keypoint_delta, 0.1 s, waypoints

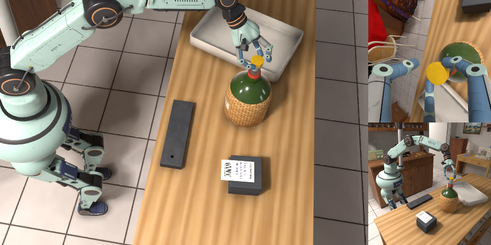R 249 1045 820, 54 78 -31, -67 62 40, 46, tips 0 -30 146, 28 16 146, -27 15 146. Base. Camera 1381, 0 87 49, 100 0 0

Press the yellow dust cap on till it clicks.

R500497500490509506510491494t500501499i498499500m503499499 B500500500
